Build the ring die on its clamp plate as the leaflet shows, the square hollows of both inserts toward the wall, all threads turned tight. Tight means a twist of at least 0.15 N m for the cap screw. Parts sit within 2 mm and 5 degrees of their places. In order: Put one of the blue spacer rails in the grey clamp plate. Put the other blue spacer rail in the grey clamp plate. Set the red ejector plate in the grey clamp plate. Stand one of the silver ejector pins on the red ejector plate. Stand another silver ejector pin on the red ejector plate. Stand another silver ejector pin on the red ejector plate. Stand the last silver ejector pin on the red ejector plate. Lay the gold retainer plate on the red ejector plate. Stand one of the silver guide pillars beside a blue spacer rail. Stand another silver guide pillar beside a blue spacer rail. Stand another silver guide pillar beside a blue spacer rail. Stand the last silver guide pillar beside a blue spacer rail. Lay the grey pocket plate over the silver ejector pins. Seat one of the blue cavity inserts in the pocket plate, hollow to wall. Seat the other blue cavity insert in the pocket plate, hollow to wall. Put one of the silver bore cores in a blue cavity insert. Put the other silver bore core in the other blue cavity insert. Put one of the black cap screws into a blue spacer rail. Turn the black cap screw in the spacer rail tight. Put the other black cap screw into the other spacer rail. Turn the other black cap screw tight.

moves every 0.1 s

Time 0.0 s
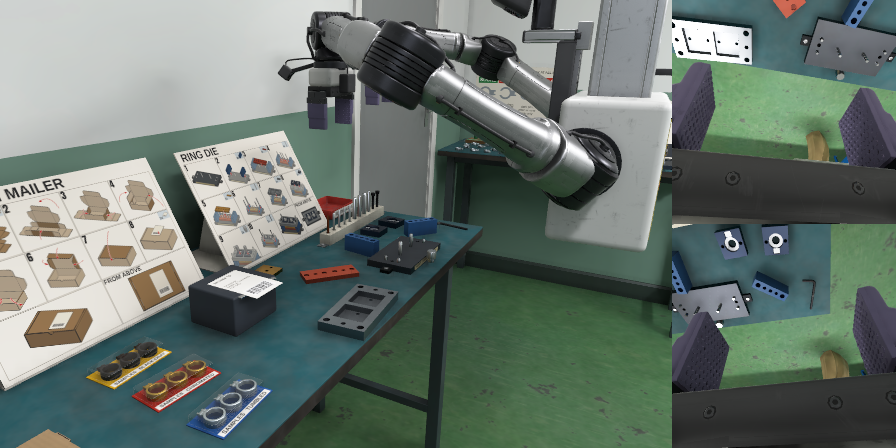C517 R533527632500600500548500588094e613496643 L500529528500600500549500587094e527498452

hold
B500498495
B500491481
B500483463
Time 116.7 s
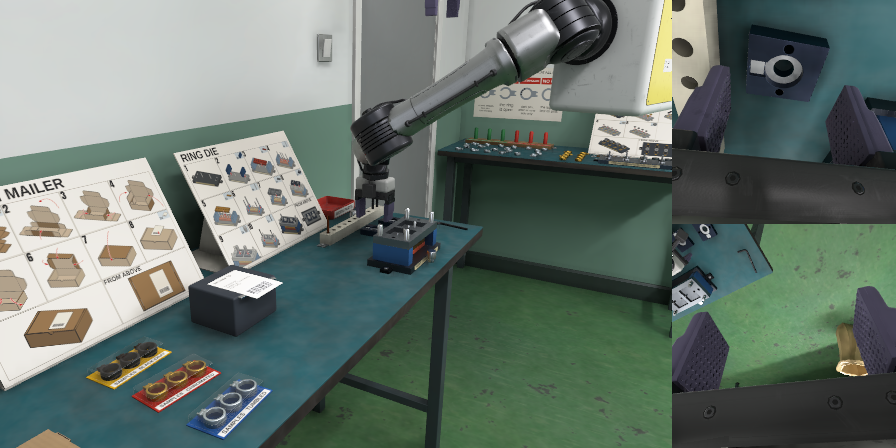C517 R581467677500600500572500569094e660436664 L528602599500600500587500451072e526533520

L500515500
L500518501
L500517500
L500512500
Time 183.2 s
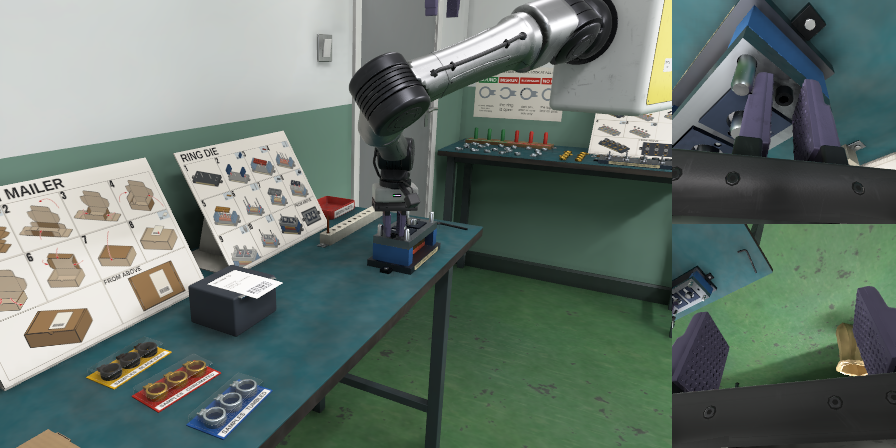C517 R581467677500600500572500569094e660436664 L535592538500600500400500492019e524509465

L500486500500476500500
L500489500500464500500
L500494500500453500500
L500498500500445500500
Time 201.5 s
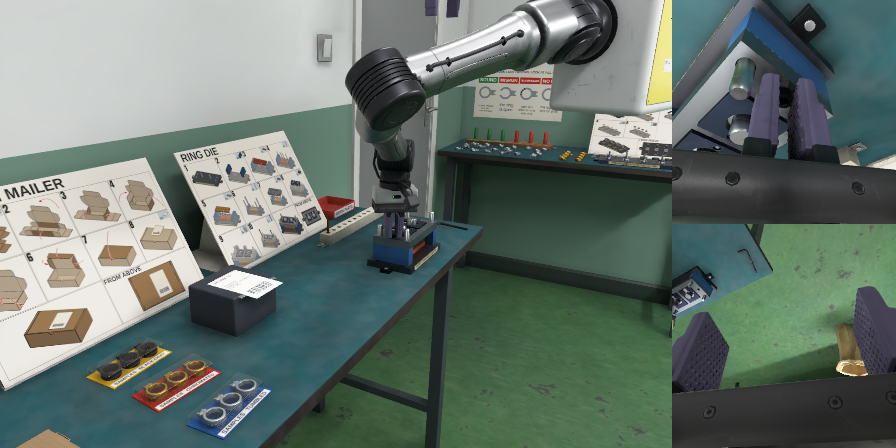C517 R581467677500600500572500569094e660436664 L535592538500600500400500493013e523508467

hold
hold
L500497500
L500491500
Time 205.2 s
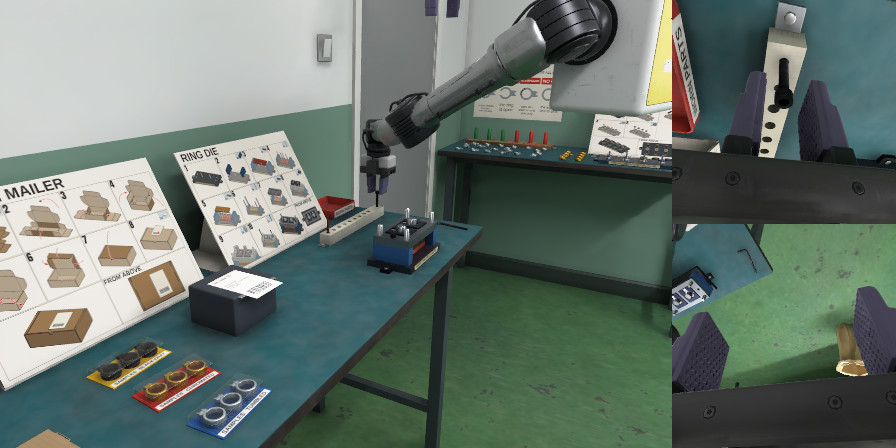C517 R581467677500600500572500569094e660436664 L533594642500600500587500450027e547531563

hold
L500500501500500500473
hold
hold
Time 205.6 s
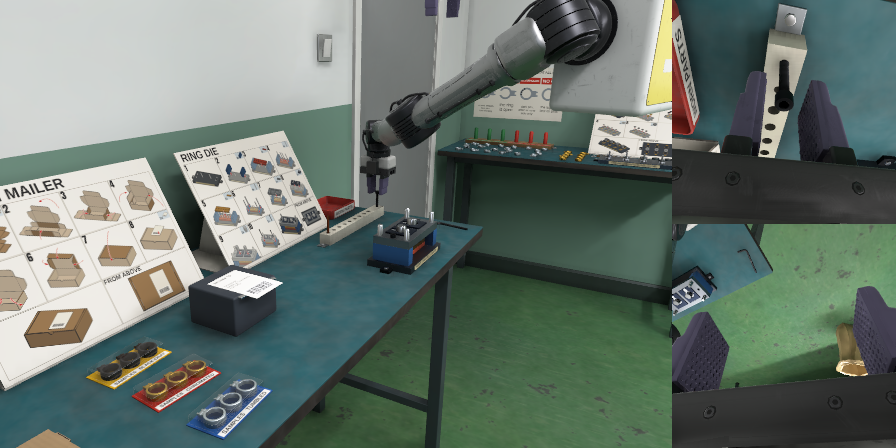C517 R581467677500600500572500569094e660436664 L533594643500600500587500450027e547531564

hold
hold
hold
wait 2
L500493500
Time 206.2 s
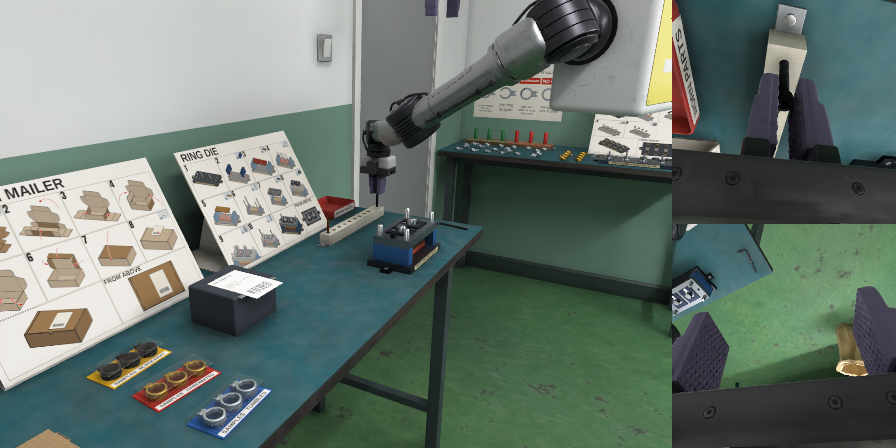C517 R581467677500600500572500569094e660436664 L533594643500600500587500450012e547531564

L500486499
L500477498500498500500
L501473495500494500500
L504475484500480500500e483500480
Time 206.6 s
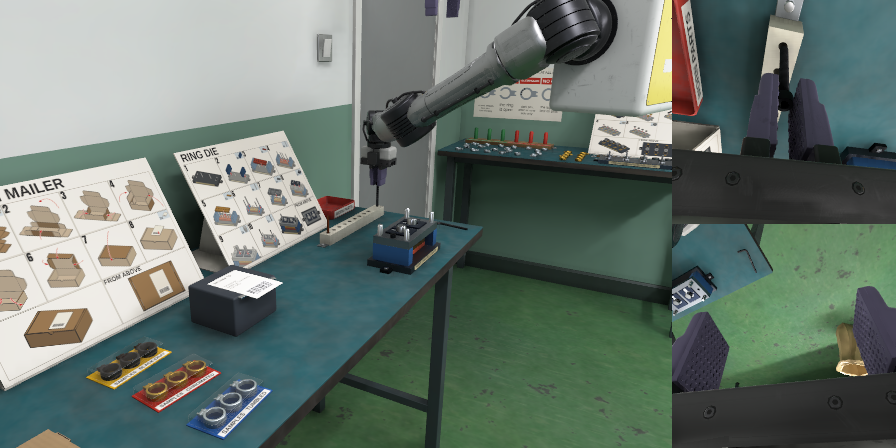C517 R581467677500600500572500569094e660436664 L533586642499600500589501454012e543530561

L508481472499465499500e482508469
L511487461499452499500
L513491457500446499500
L514493456500444500500
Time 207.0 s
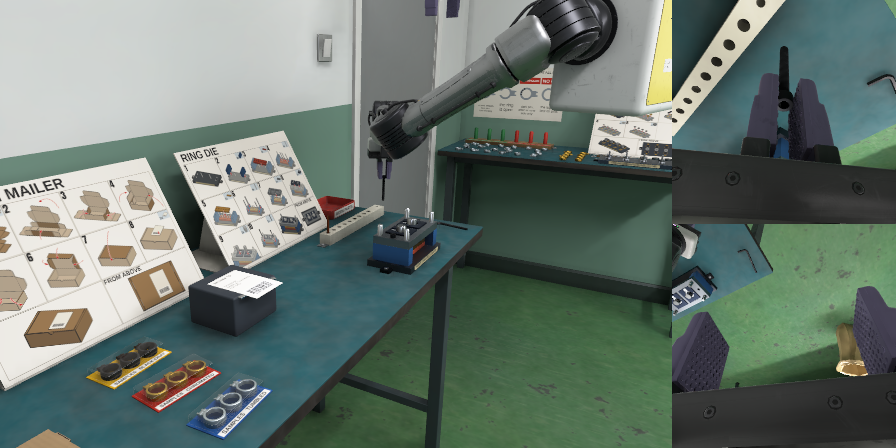C517 R581467677500600500572500569094e660436664 L537580630500600500600500503012e537536546

L514494455499443500500
L514494455499442500500
L514494455500442499500
L514494455500443499500
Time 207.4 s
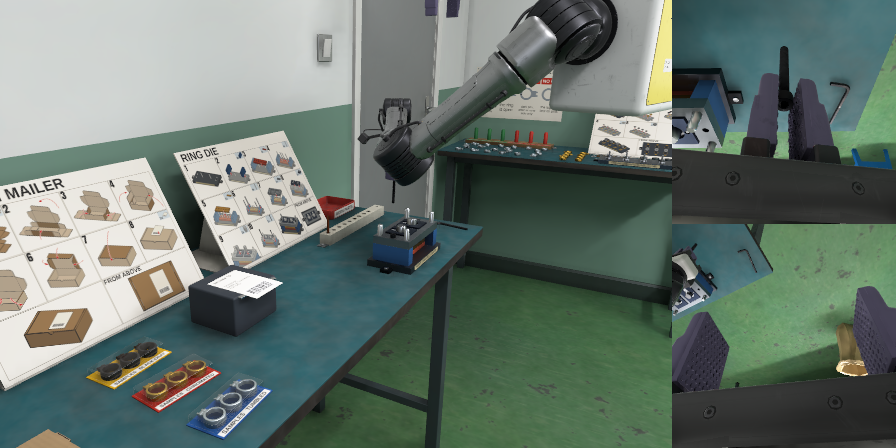C517 R581467677500600500572500569094e660436664 L543576609500600501558500581012e539547529

L514494456499443500500
L514495457499444500500e508515464
L513495457499445500500e493499461
L511495457500446500500e482487459
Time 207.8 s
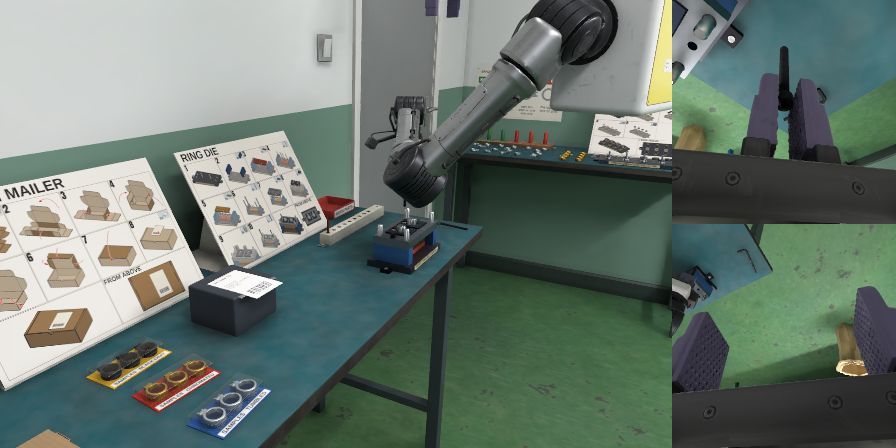C517 R581467677500600500572500569094e660436664 L548574594499600501492499600012e542552514

L512496458500446499500e483485459
L513499462500450499500e488487463
L512501467500457499500e497495468
L508504476499469499500e504502476
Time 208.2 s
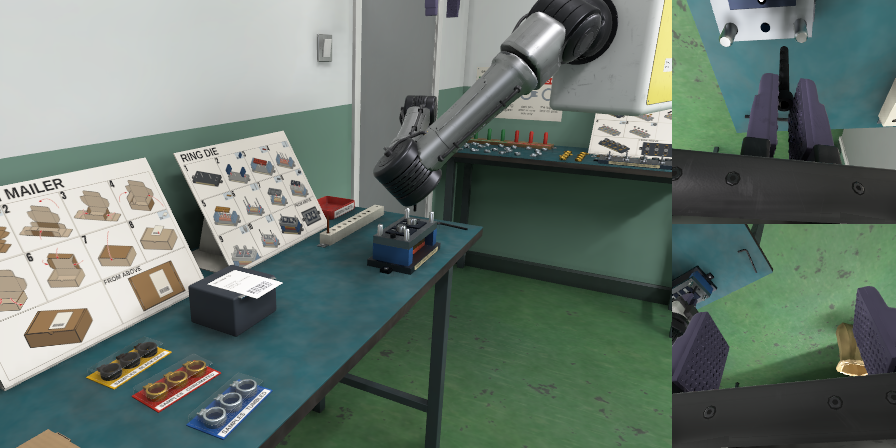C517 R581467677500600500572500569094e660436664 L553572577499600501427499569012e537548498

L505507485499481499500
L502505494500491500500
hold
hold
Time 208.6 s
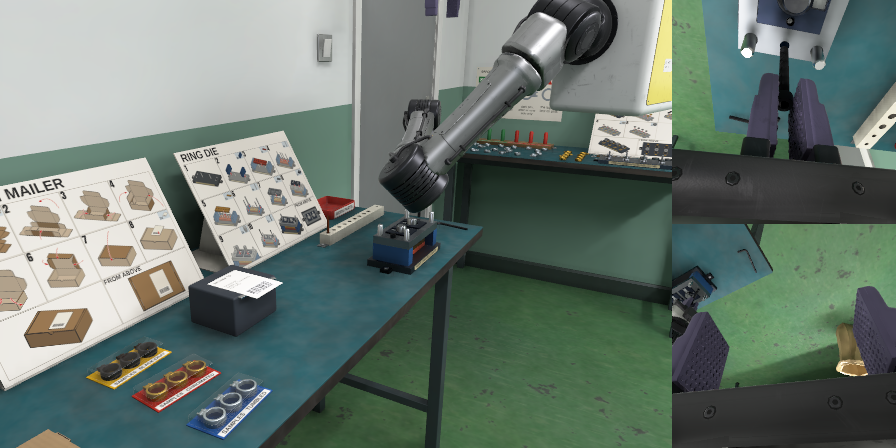C517 R581467677500600500572500569094e660436664 L555574572500600500413500549012e539549494

L500503500
L500506500
L500510500
L500513500
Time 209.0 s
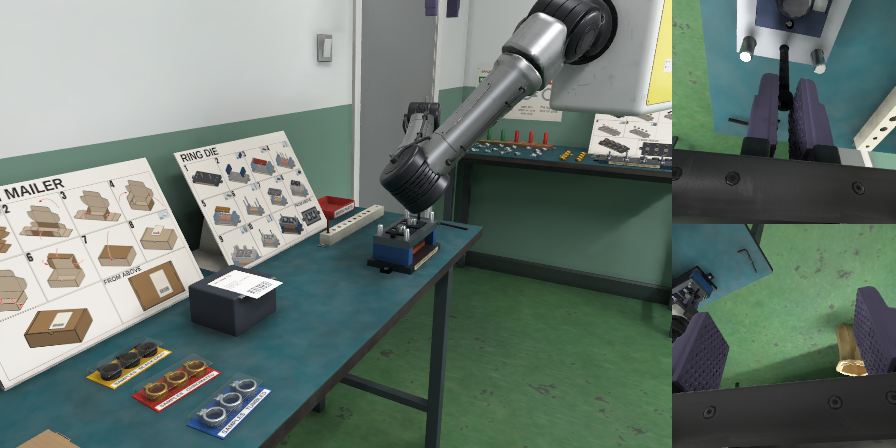C517 R581467677500600500572500569094e660436664 L555576572500600500413500549012e540550494

L500517500
L500519500
L500521500
L500521500
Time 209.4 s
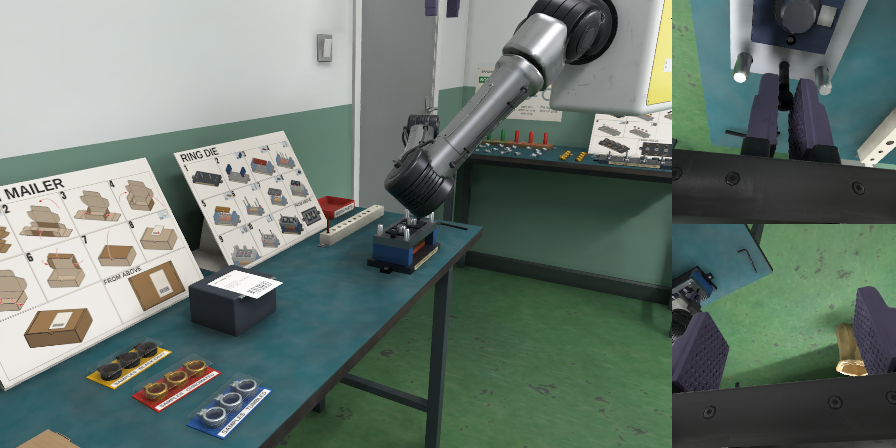C517 R581467677500600500572500569094e660436664 L555584572500600500413500549012e542551492

L500519500
L500515500
L500511500
L500507500
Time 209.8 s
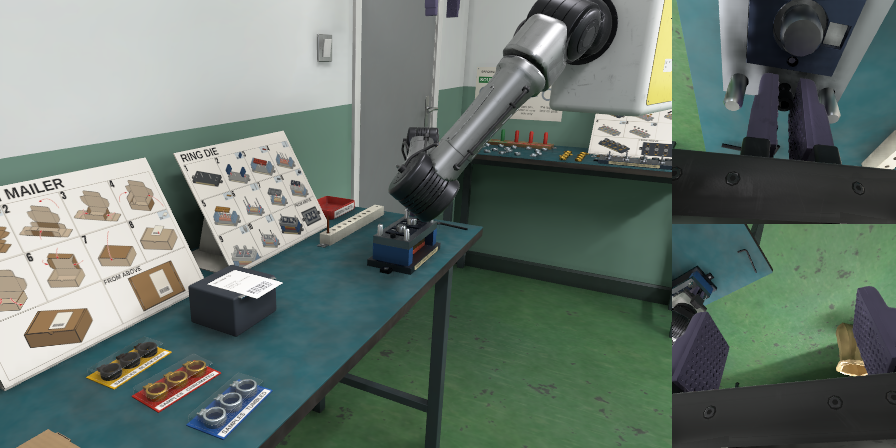C517 R581467677500600500572500569094e660436664 L555591572500600500413500549012e544553491

L500504500
hold
L500501500
hold
L500500500
L500497500
L500493500
L500485500
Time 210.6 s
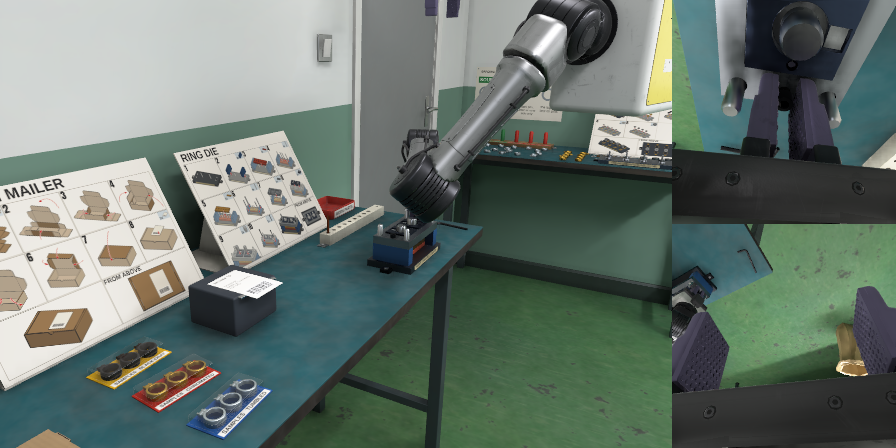C517 R581467677500600500572500569094e660436664 L555592572500600500413500549012e544553491

L500476500e492493504
L500470500
L499476500
L501478500
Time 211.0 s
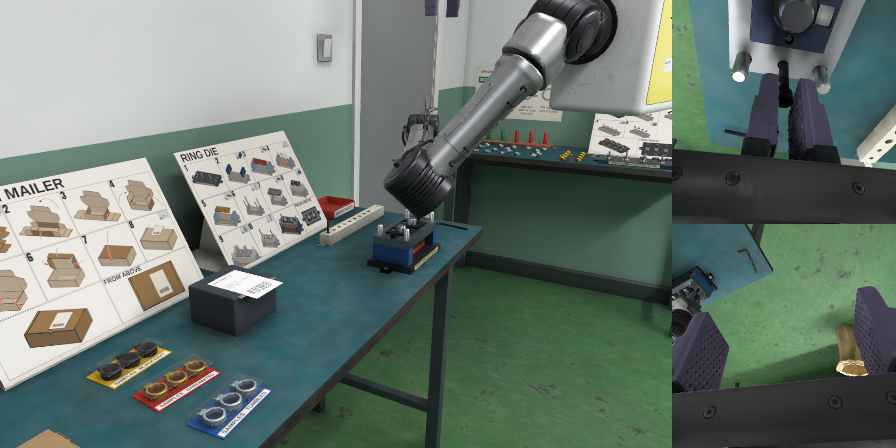C517 R580467677500600500572500569094e660436664 L554582572500600500413500549012e541551492

L501479500
L500483500
L499489501
L500495500
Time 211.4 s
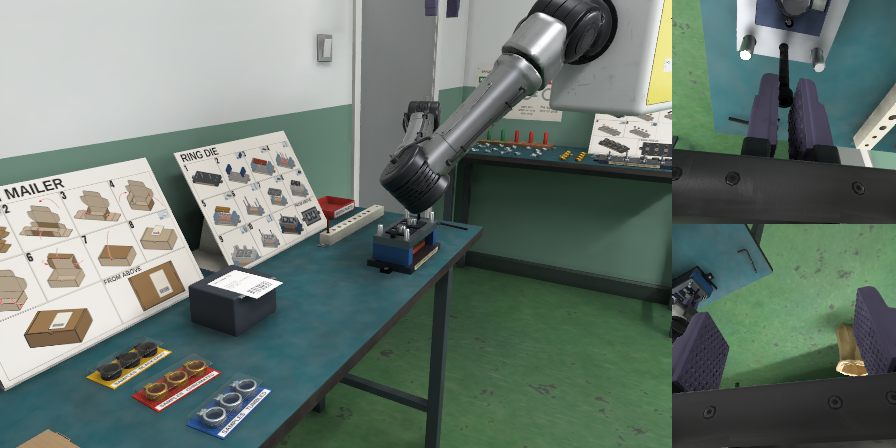C517 R581467677500600500572500569094e660436664 L555575572500600500413500549012e540550494

hold
hold
hold
L500502499
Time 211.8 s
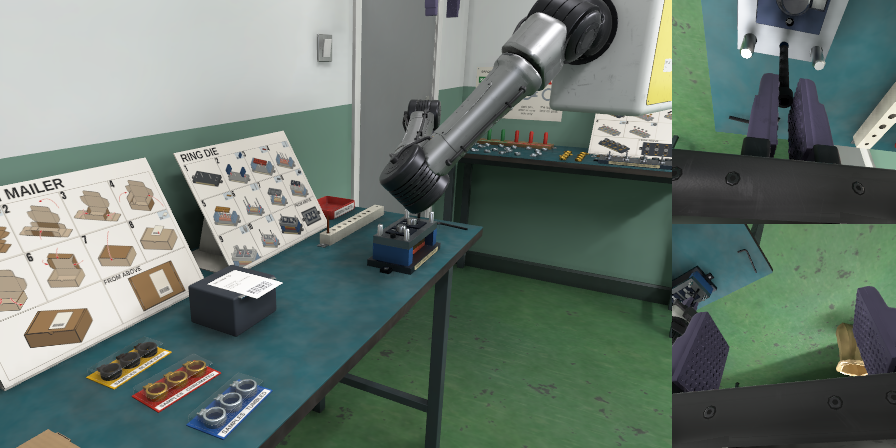C517 R581467677500600500572500569094e660436664 L555574572500600500413500549012e540549494

L499504498
L499507498
L500509499
L500510500
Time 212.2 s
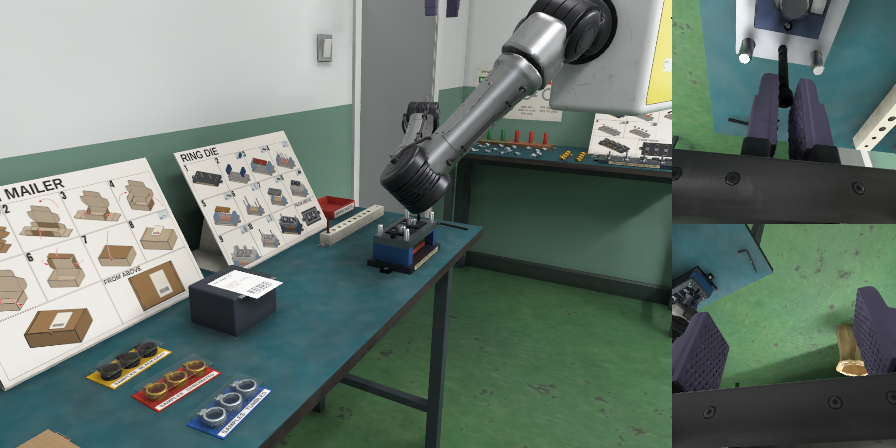C517 R580467677500600500572500569094e660436664 L554576571500600501413499549012e540549493

L501512499
hold
hold
L502508498
L502504498
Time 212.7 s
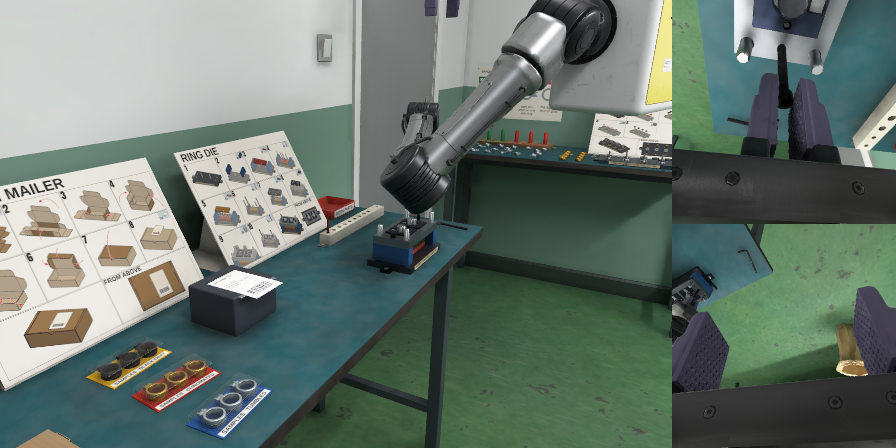C517 R580467677500600500572500569094e660436664 L554576572500600501413499549012e540550493

L502501498
L501498499
L501497499
hold
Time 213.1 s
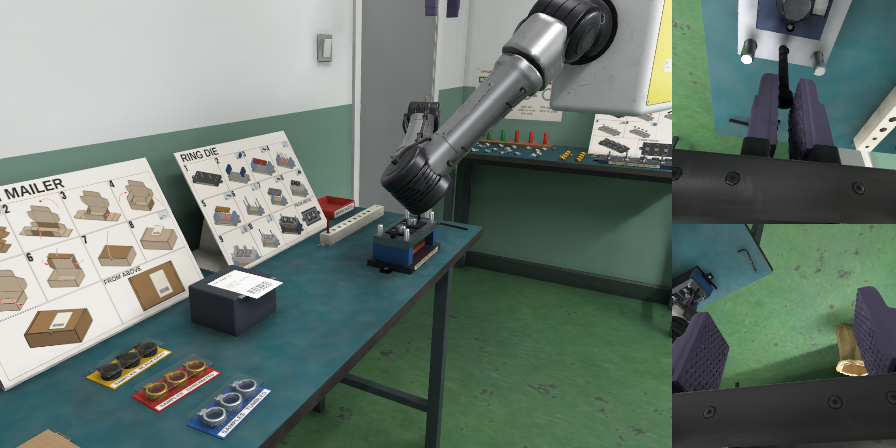C517 R581467677500600500572500569094e660436664 L555575571500600500413500549012e540550493

hold
hold
L500503501
L499507502
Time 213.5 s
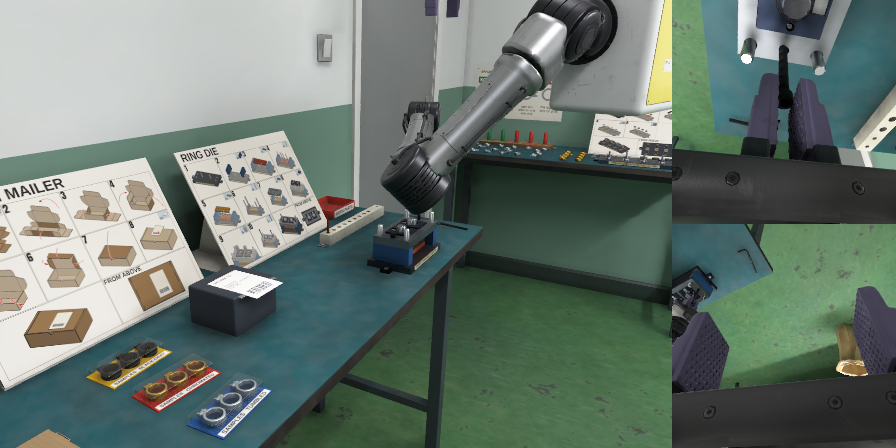C517 R581467677500600500572500569094e660436664 L555576571500600500413500549012e540550493

L500509502
L500510501
L500511499
hold
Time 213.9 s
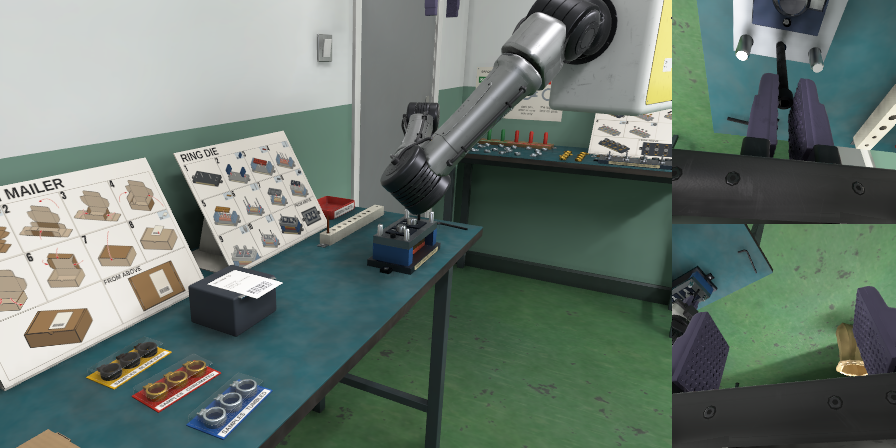C517 R580467677500600500572500569094e660436664 L554576572500600501413499549012e540550494

hold
hold
L502507497e498499499
L501502498e497498500
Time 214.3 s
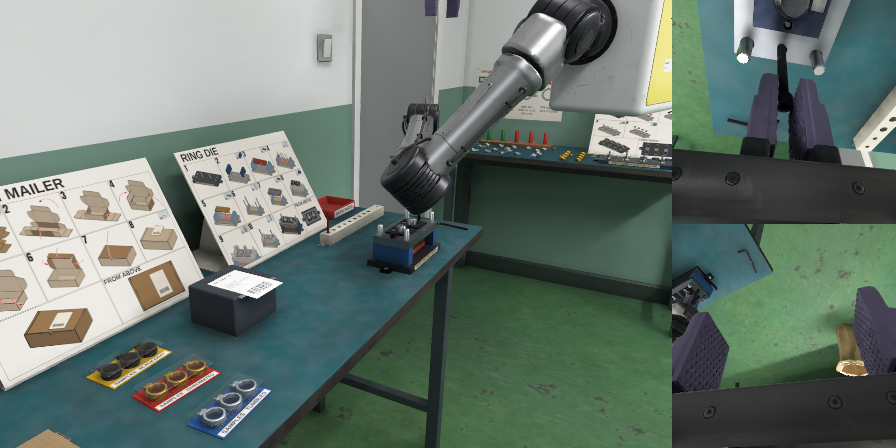C517 R581467677500600500572500569094e660436664 L554577572500600501413499549012e540550493

L500498498
L500495499499500500500
L500495500
hold
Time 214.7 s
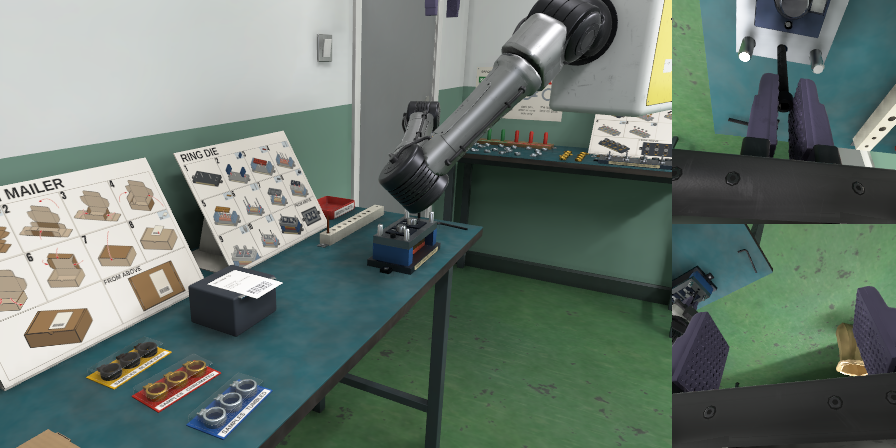C517 R581467677500600500572500569094e660436664 L554575572500600500413500549012e539549494

hold
hold
L500503499
L500506499
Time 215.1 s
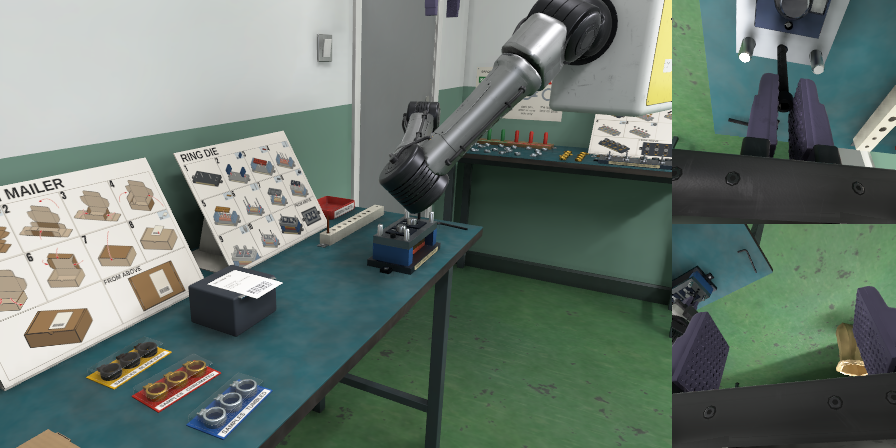C517 R581467677500600500572500569094e660436664 L554576571500600500413500549012e539549494

L500509499
L500508499
L500508499
hold
hold
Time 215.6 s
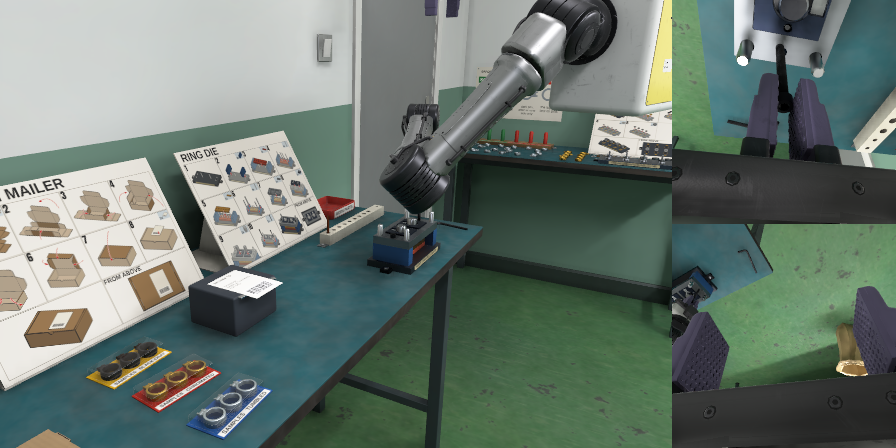C517 R580467677500600500572500569094e660436664 L554577572500600500413500549012e540550493

hold
L500504499
L500500499
L500497499
L500494499
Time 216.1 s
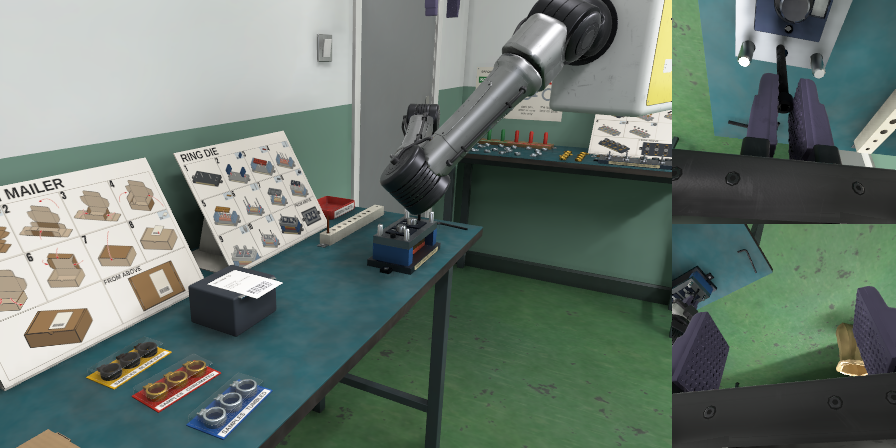C517 R581467677500600500572500569094e660436664 L554577571500600500413500549012e540550493

L500494500
hold
hold
hold
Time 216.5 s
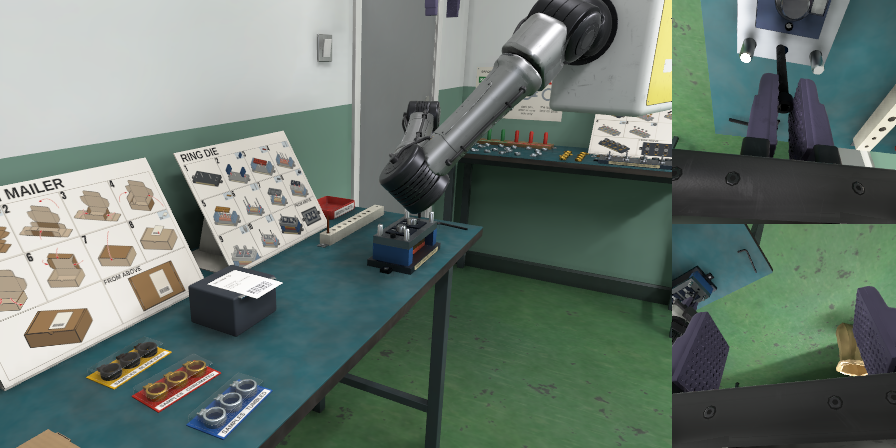C517 R581467677500600500572500569094e660436664 L554575571500600500413500549012e539549494

L500501503
L500502505
L500503504
L500503502
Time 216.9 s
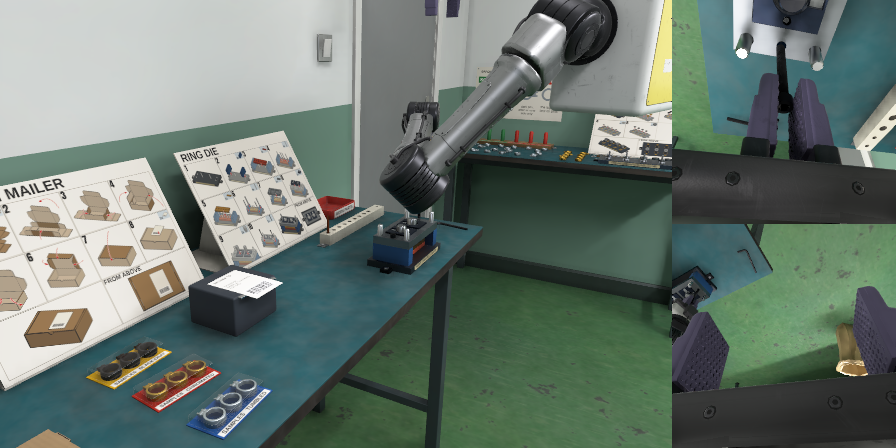C517 R581467677500600500572500569094e660436664 L554576573500600500413500549012e540550495

hold
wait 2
L500501500
L499503500
L499505500
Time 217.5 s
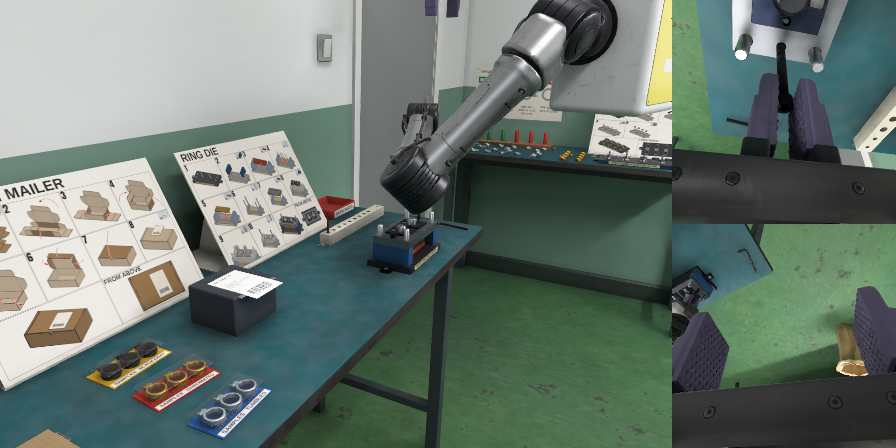C517 R581467677500600500572500569094e660436664 L554577573500600500413500549012e540550495

L500506500
L501507499
L501506498
L501506497
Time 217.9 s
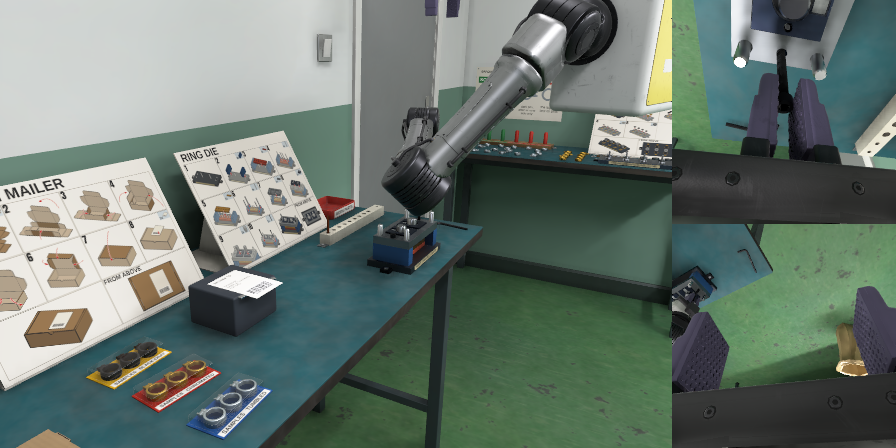C517 R581467677500600500572500569094e660436664 L554579573500600500413500549012e541551494

L501506497
L501507498
L500508499
L500508499
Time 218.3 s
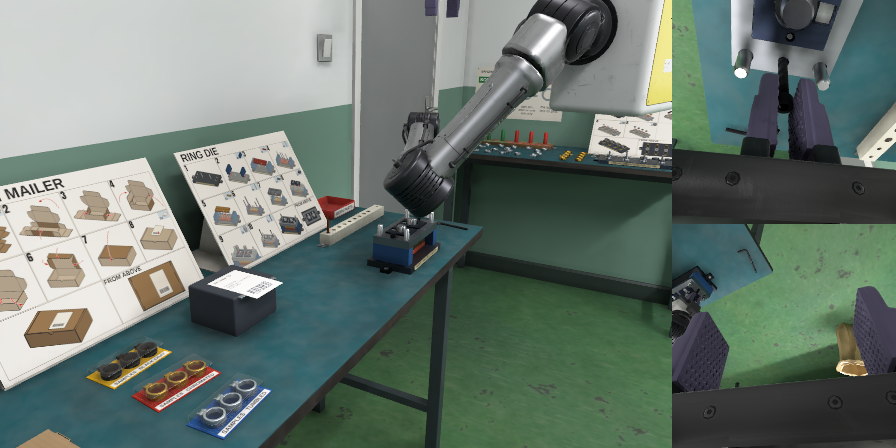C517 R581467677500600500572500569094e660436664 L555582572500600500413500549012e541551492

L500507500
hold
L500501500
hold
hold
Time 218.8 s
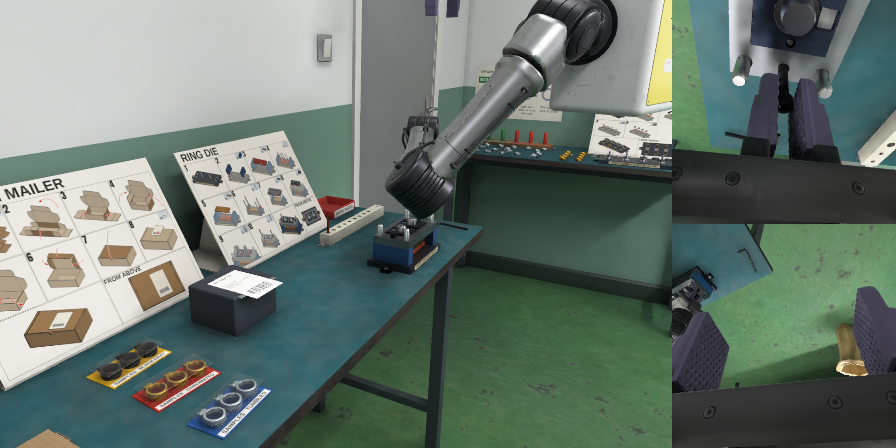C517 R581467677500600500572500569094e660436664 L555584572500600500413500549012e542551492

L500502500
L500506500
L500511500
L500515500
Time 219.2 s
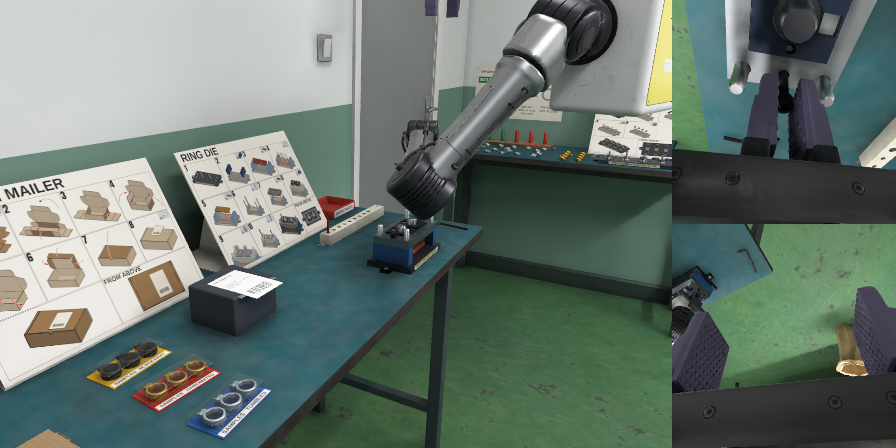C517 R581467677500600500572500569094e660436664 L555587572500600500413500549012e543552492

L501515499e502500497
L501512499
L500509500
L500506500
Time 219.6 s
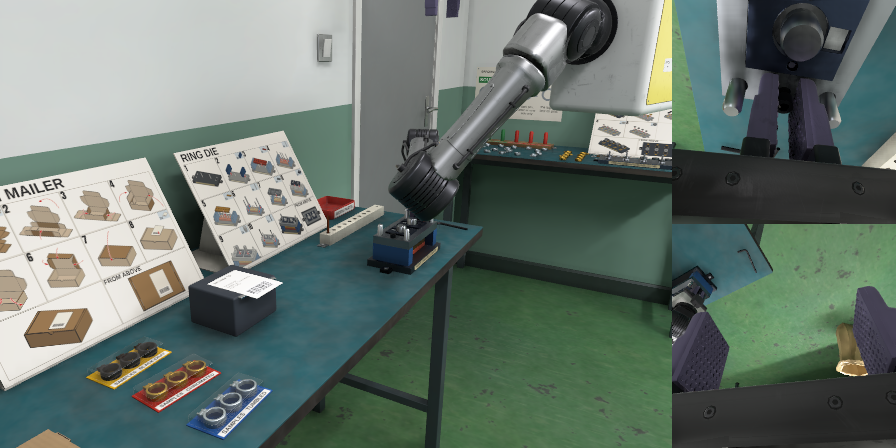C517 R581467677500600500572500569094e660436664 L555592572500600500413500549012e543552491

L500504500
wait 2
L500501499500500500510
L500501499500500500507
hold
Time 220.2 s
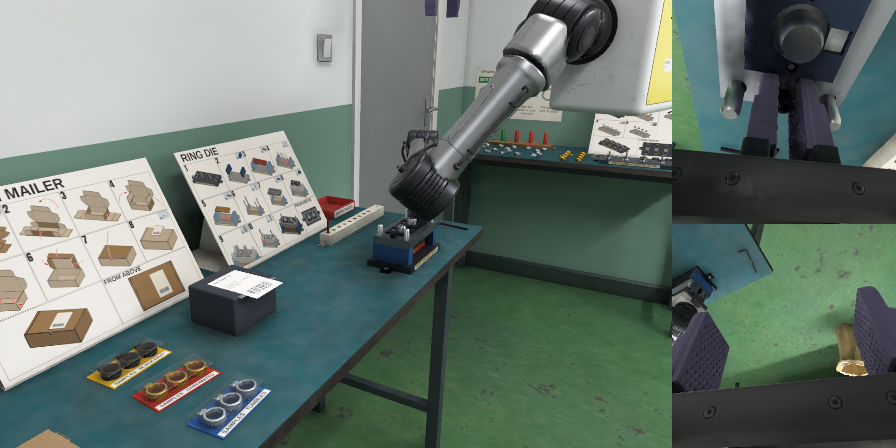C517 R581467677500600500572500569094e660436664 L555592572500600500413500549014e544552491

hold
hold
hold
L500499501
L501497501
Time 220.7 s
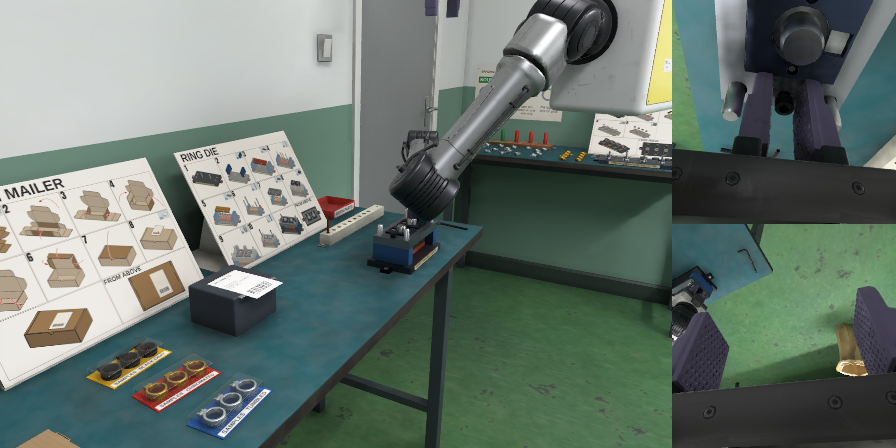C517 R581467677500600500572500569094e660436664 L555592572500600500413500549019e544552491

L501497501500500500481
L500498500
hold
hold
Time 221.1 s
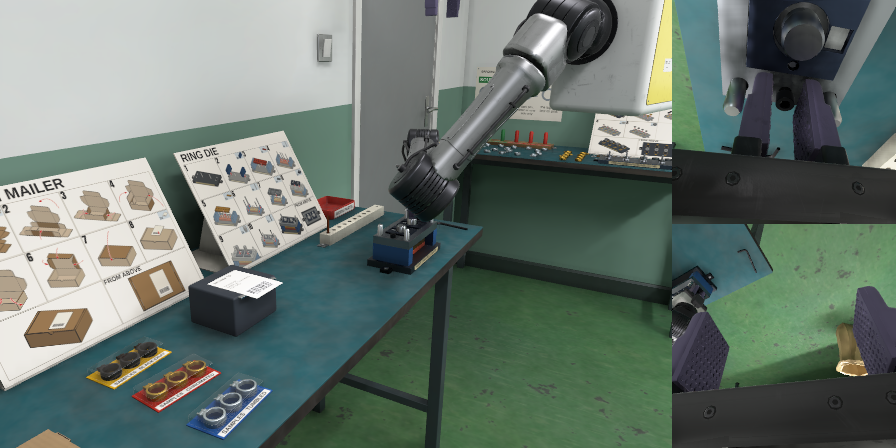C517 R581467677500600500572500569094e660436664 L555592572500600500413500549015e544552491

hold
hold
hold
hold
L501500500500506499500
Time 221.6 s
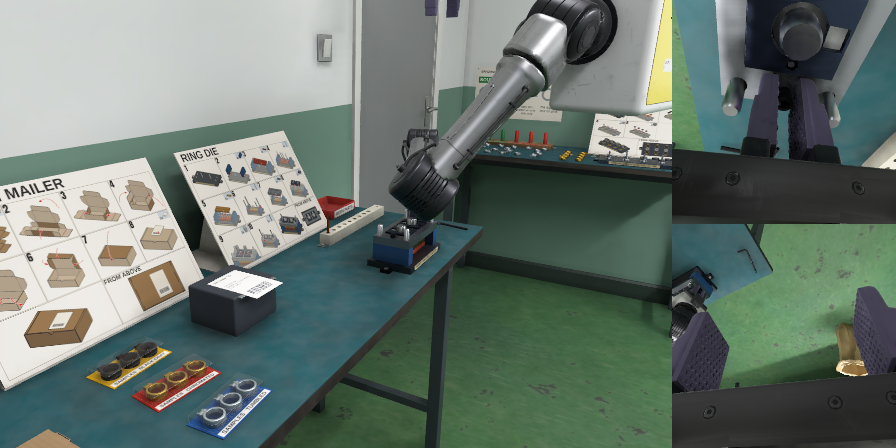C517 R581467677500600500572500569094e660436664 L555592572500600500413499549012e544552491

L501500500500518499500
L501500500500534500500
L501500500499549500500
L501500500499558500500e479480504
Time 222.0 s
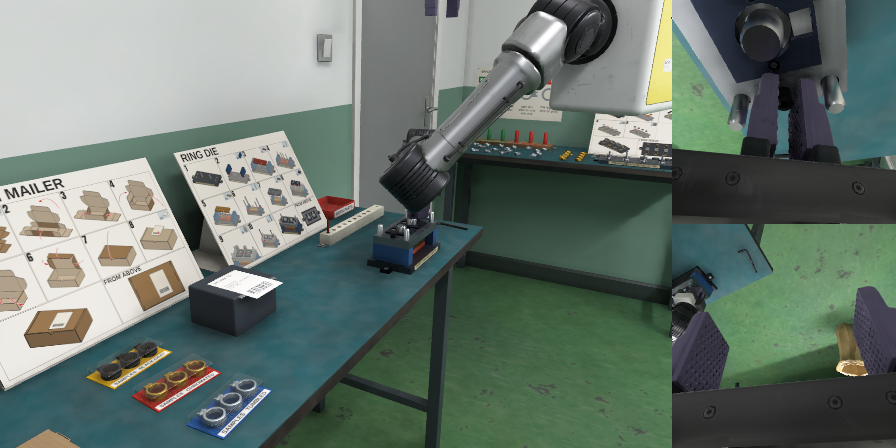C517 R580467677500600500572500569094e660436664 L555592572500600500443500582012e539549492

L501500500500560499500
L501500499500561499500
L501500499500561499500
L501500499500561500500
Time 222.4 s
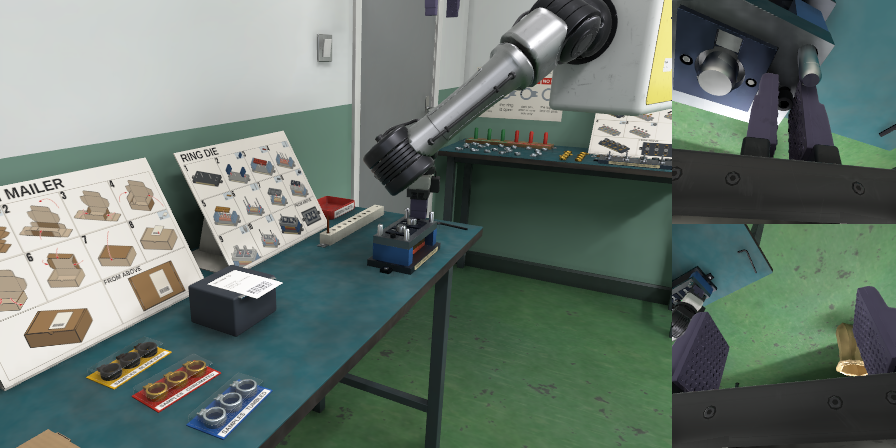C517 R581467677500600500572500569094e660436664 L555592572500600500536500593012e532541493

L501500499500561500500e485482507
L501500499499561500500
L501500499499561500500
L501500499500561500500
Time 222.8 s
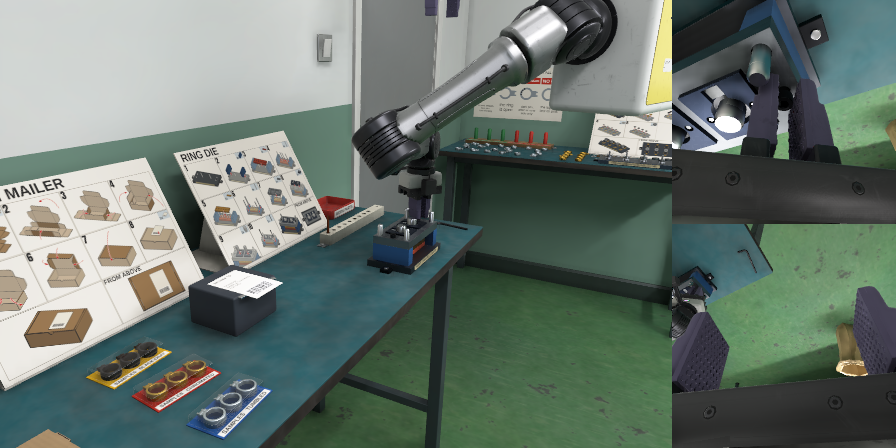C517 R581467677500600500572500569094e660436664 L555592572500600500595500532012e526534496

L501500498500561500500
L500500498499562500500
L500500498499561500500
L500500499500561500500e490484509
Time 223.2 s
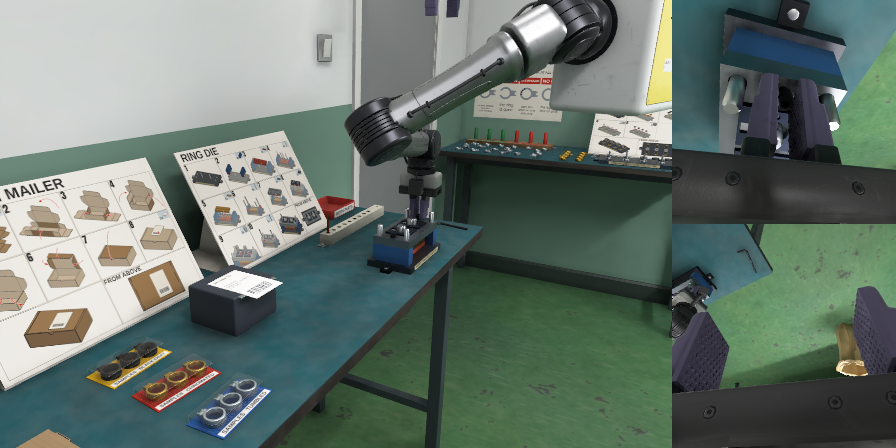C517 R581467677500600500572500569094e660436664 L555592572500600500585500447012e523528499

L500500499500561500500
L500500499500561500500
L500500499500561500500
L499500499500561500500
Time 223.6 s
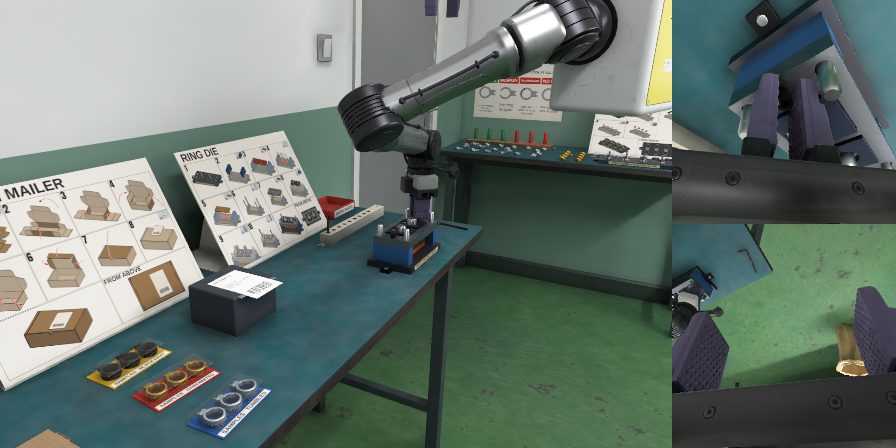C517 R581467677500600500572500569094e660436664 L555592572500600500514500401012e519522502

L499500499500562500500
L499500499500562500500e493483511
L499500500500561500500
L499500500500561500500
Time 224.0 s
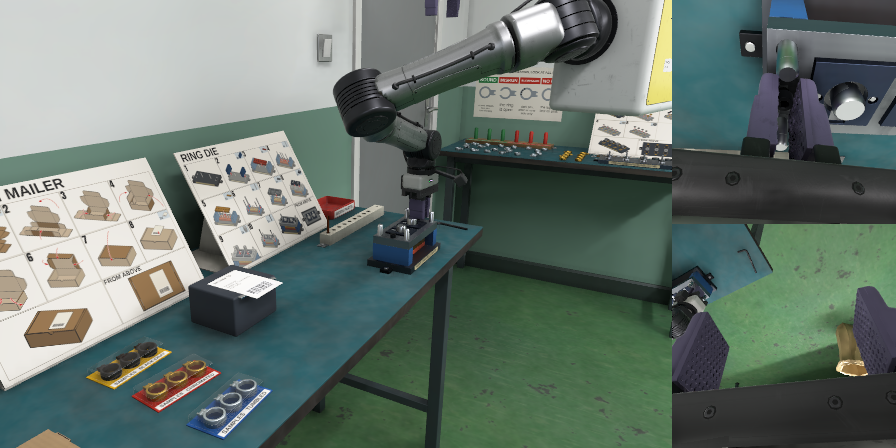C517 R581467677500600500572500569094e660436664 L555592572501600500432500426012e516516506

L500500500500561500500
L500500500500561500500
L500500500501561500500
L500500500501555500500
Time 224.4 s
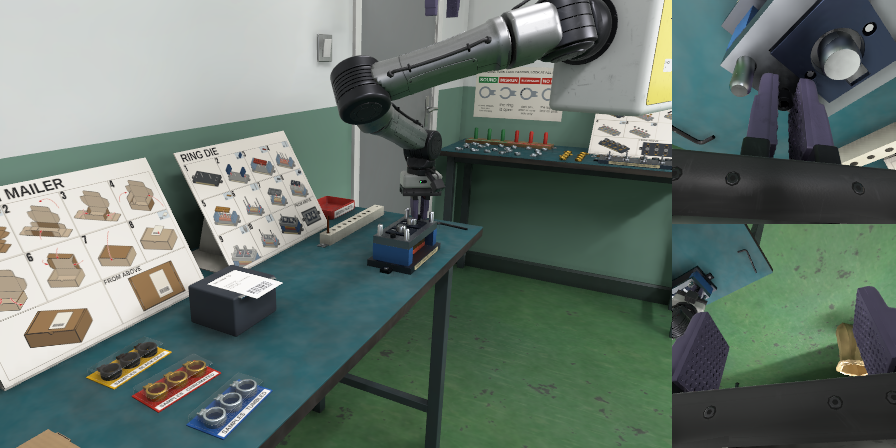C517 R581467677500600500572500569094e660436664 L555592572500600500400500504012e514511510

L500500500500543500500
L500500500500527500500
L500500500500513500500
hold
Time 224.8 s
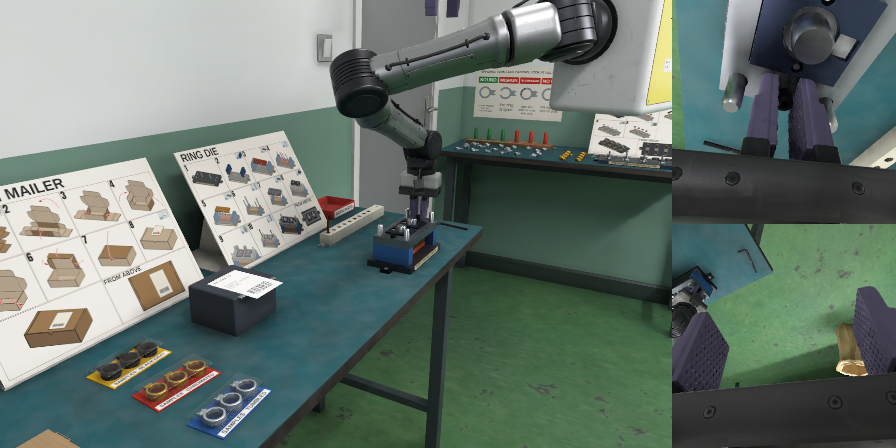C517 R581467677500600500572500569094e660436664 L555592572500600500407500538012e514508512

hold
L500500500500499500510
L500500500500500500507
L500500500500500500500
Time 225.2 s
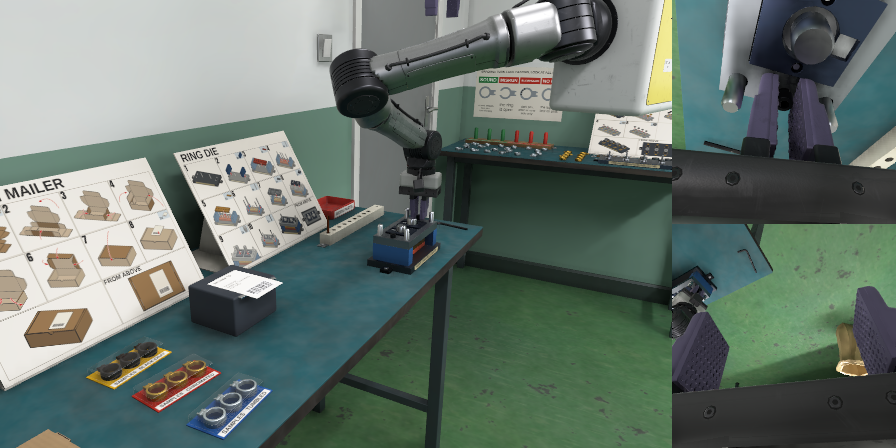C517 R581467677500600500572500569094e660436664 L555592572500600500407500537012e514508512

hold
hold
hold
L500499500500499500500
